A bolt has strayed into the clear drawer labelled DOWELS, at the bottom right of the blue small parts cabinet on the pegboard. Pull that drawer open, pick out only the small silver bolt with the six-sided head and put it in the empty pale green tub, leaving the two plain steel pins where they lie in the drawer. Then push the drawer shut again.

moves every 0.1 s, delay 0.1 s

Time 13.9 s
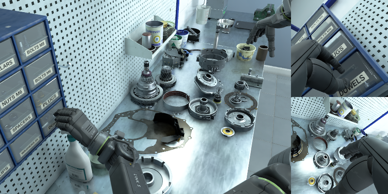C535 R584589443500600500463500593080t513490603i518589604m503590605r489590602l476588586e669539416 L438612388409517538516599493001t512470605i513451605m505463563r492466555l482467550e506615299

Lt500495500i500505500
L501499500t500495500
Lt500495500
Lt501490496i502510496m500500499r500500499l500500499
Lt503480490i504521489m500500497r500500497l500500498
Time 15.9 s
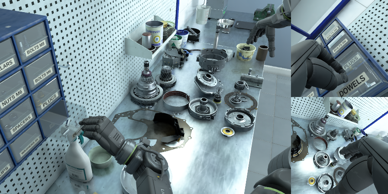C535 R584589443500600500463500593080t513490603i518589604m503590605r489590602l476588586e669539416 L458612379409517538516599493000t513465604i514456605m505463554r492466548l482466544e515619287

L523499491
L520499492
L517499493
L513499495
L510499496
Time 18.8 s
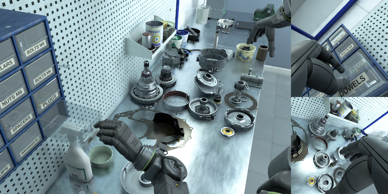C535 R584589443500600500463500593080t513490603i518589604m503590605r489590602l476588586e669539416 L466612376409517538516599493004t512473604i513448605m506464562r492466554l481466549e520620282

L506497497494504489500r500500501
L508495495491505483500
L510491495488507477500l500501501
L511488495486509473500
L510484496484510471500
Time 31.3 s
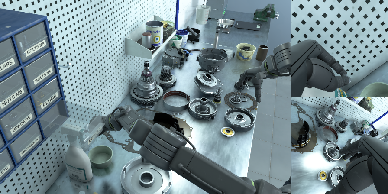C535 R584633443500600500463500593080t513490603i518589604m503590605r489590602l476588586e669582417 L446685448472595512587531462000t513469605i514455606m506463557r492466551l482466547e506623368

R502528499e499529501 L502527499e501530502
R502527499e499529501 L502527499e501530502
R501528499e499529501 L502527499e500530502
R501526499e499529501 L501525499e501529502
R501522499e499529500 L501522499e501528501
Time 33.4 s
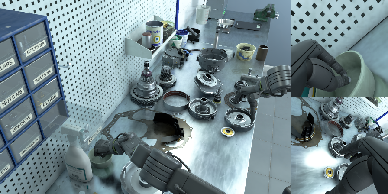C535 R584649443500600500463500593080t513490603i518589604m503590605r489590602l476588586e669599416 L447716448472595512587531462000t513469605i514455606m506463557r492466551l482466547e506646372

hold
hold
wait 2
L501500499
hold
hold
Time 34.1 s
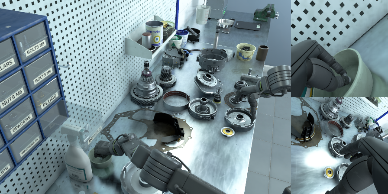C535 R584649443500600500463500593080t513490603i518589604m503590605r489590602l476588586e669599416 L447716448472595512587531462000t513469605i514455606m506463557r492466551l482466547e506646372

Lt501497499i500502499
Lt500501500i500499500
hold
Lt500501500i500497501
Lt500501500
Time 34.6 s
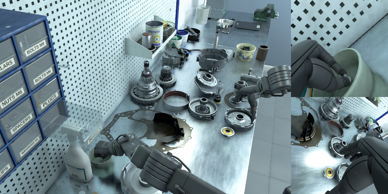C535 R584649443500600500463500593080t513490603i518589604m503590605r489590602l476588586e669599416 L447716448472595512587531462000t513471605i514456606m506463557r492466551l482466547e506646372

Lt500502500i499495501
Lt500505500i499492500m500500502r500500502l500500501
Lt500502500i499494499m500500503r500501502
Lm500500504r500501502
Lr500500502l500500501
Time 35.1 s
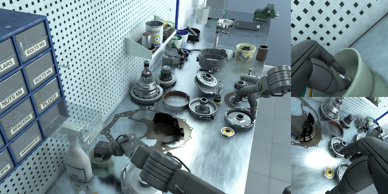C535 R584649443500600500463500593080t513490603i518589604m503590605r489590602l476588586e669599416 L447716448472595512587531462006t512474605i513449606m506463560r492466553l482466547e506646372

Lr500500502l500500501
Lt500499500m500500501l500500501
L501495499r500500501l500500501
L501489499r500500501
L503476498i500501500l500500501
L507462497500500501500
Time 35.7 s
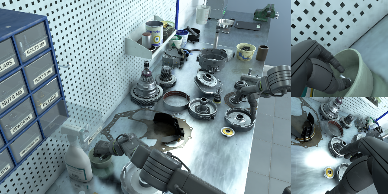C535 R584649443500600500463500593080t513490603i518589604m503590605r489590602l476588586e669599416 L447715448472595512587531462006t512473605i513447605m506463562r492466555l482466549e506645371

L514447494501500503500l500501501
L524436490502500504500
L535431484503500506500
L544431479503500508500
L549433473504500510500
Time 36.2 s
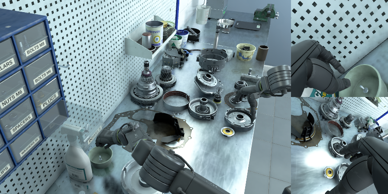C535 R584649443500600500463500593080t513490603i518589604m503590605r489590602l476588586e669599416 L455693445467593515586536463005t512473605i513448605m506463562r492466556l482467550e507631359

L548434467504499511500e510464456
L544434462505499512500
L539433457505499513500
L534433454505500513500
L530433452505500514500e519476445
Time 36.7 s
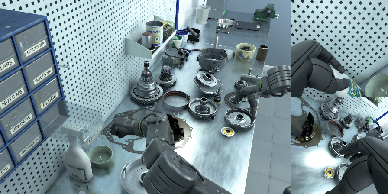C535 R584649443500600500463500593080t513490603i518589604m503590605r489590602l476588586e669599416 L471667432453586521579552466005t512473605i513448605m506463562r492466556l482467550e510619339

L525433450506500514500e523477444
L523433448506499515500e526480443
L520433446506499515500e532482441
L517435443506499516500e533489439
L513438440507499519500e532499436
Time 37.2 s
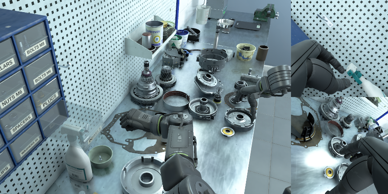C535 R584649443500600500463500593080t513490603i518589604m503590605r489590602l476588586e669599416 L480640412437573528567569471005t512473605i513448605m506463562r492466556l482467550e520612315

L509441437509499522500e527513434
L501449435510499524500e519528435
L493459436511499526500e511542438
L487471442511499526500
L482481452510499524500
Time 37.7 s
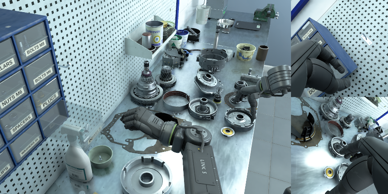C535 R584649443500600500463500593080t513490603i518589604m503590605r489590602l476588586e669599416 L480618388419546535543589482005t512473605i513448605m506463562r492466556l482467550e528623290

L480488463508499520500
L479492473506500516500
L480494482505500512500
L481496489503500509500
L483497495502499505500
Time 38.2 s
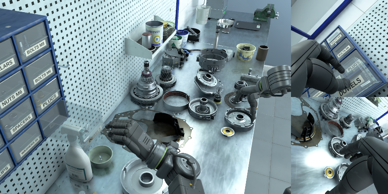C535 R584649443500600500463500593080t513490603i518589604m503590605r489590602l476588586e669599417 L471613375410521539520598492005t512473605i513448605m506463562r492466556l482467550e528634281

L487498499501499503500e494502504
L491499501
hold
hold
hold
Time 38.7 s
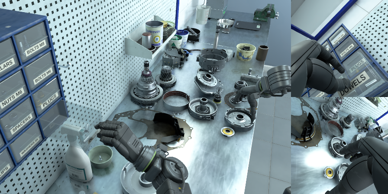C535 R584649443500600500463500593080t513490603i518589604m503590605r489590602l476588586e669599416 L466613375409517538516598493005t512473605i513448605m506463562r492466556l482467550e526635282

hold
L502498500t500493500i500505500
L502497501
Lt500493500i500506500
Lt500494499i501506499
L502498499t501494498i501506498
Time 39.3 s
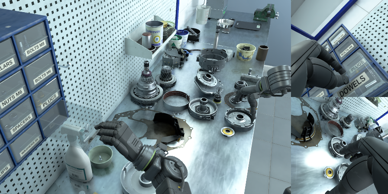C535 R584649443500600500463500593080t513490603i518589604m503590605r489590602l476588586e669599416 L466612376409518538516598493000t512467605i513454606m506463562r492466556l482467550e526635283

Lt502483493i503515493m500500498r500500498l501499498
Lt504473487i505524487m500500497
Lt504471484i505526485r500500497
L502498500t503471484i504526485m500500497l500500498
L501499500t504471484r500500498
L499498501m500500497r500500498l500500498
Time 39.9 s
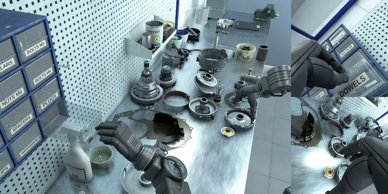C535 R584649443500600500463500593080t513490603i518589604m503590605r489590602l476588586e669599416 L466612376409518538516598493000t512466605i514456605m506463558r492466553l482467547e526635283

L496499502i505525485r500500498l500500498
L493499503
L491499504m500500498r500500498l500499498
L489499505
L487499506
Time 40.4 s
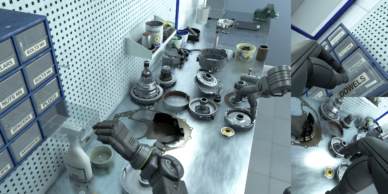C535 R584649443500600500463500593080t513490603i518589604m503590605r489590602l476588586e669599416 L463612377409517538516598493000t513466605i514456605m506463555r492467550l482466545e523636285

L484499507m500500498r500499498l500499498
L482499508
L479499509
L477498510
L476498510m500499499r499499500e485505515
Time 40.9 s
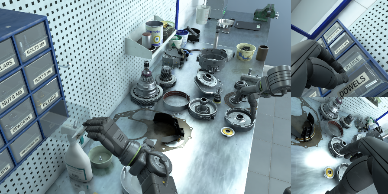C535 R584649443500600500463500593080t513490603i518589604m503590605r489590602l476588586e669599416 L456612380409518538516598493000t513465604i514456605m506463553r492466547l482465543e518638289

L475499511e485505515
L477499510
L479499509
L481498508r500499499
L483498507
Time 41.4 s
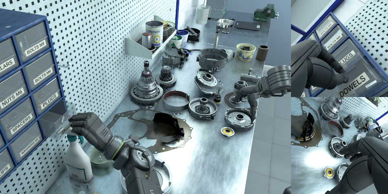C535 R584649443500600500463500593080t513490603i518589604m503590605r489590602l476588586e669599416 L446612384409518538516598493000t513465604i514456605m506462552r491465547l482465543e512640295

L485498506
L488499505
L491499504
L493499503
L495498502
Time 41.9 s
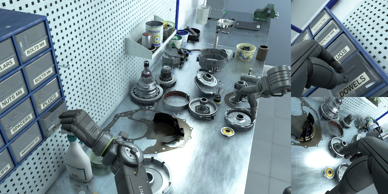C535 R584649443500600500463500593080t513490603i518589604m503590605r489590602l476588586e669599416 L440612387409518538516598493000t513466605i514456605m506462552r491464547l482465542e509643299

L497498501
L499498501
L500498500
L501498500
hold
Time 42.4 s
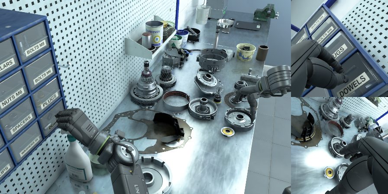C535 R584649443500600500463500593080t513490603i518589604m503590605r489590602l476588586e670599416 L438612388409517538516598493000t513466605i514456605m506462552r491464547l482465542e508644300

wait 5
L503497499
hold
hold
Lt505470484i505524486
hold
Lt504477489i504519490
Lt501492497i501507497
L504498499t500501500i500499500
Lt500501500i500498500
Lt500501500i500498500
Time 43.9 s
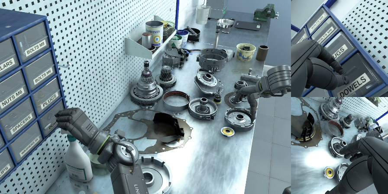C535 R584649443500600500463500593080t513490603i518589604m503590605r489590602l476588586e670599416 L438612388409517538516598493000t512469605i514455605m506462552r491464547l482465542e508644300

Lt500501499i500497500
L503499499t500505499i499494500m500500501r500501501l500500501
L507499497t500511499i499488501m500503503l501502502
L514498495500500499500t500515500i499484501m500501505r500500504l500501503
L527497492499500497500t500511500i499488500m500501507r500501504l501502505
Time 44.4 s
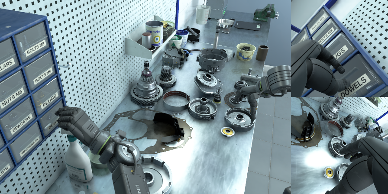C535 R584649443500600500463500593080t513490603i518589604m503590605r489590602l476588586e669599416 L439612387409518538516598493013t512479604i513443606m506464555r492465548l482466544e508643299

L539495490497500493500m499499506r500501506e522476481
L549493490495500488500i500498500m499500505l500500503e529467480
L553492492493500484500r500500503l500500502e533461483
L549493496493500483500r500500502e532462488
L542494499493500484500
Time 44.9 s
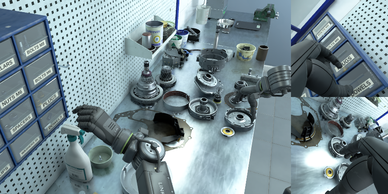C535 R584649443500600500463500593080t513490603i518589604m503590605r489590602l476588586e669599416 L457610384413533537531594488022t512485604i513437605m505464562r492466555l482467549e519631292

L531495501494501487500l500500501
L522496501495501490500
L513497500
hold
L504498499500500499500
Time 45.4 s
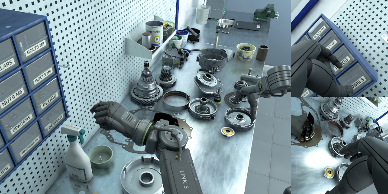C535 R584649443500600500463500593080t513490603i518589604m503590605r489590602l476588586e669599416 L465609384419546535543589481022t512485604i513437605m505464562r492466555l482467550e525624291

hold
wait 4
L501500499
hold
hold
hold
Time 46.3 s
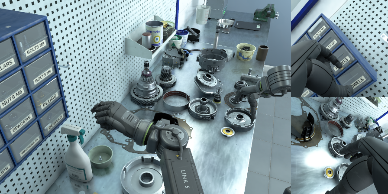C535 R584649443500600500463500593080t513490603i518589604m503590605r489590602l476588586e669599416 L465610384419547535543588482022t512485604i513437605m505464562r492466555l482467550e525624291

hold
hold
hold
hold
hold
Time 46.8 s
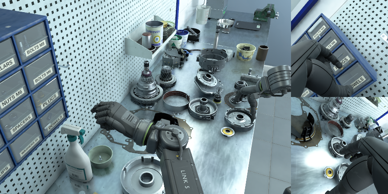C535 R584649443500600500463500593080t513490603i518589604m503590605r489590602l476588586e669599416 L465610384419547535543588482022t512485604i513437605m505464562r492466555l482467550e525624291

hold
hold
hold
hold
hold
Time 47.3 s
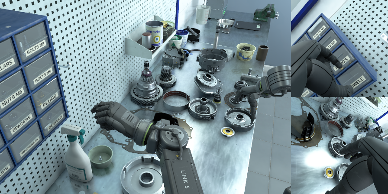C535 R584649443500600500463500593080t513490603i518589604m503590605r489590602l476588586e669599416 L465610384419547535543588482022t512485604i513437605m505464562r492466555l482467550e525624291

done
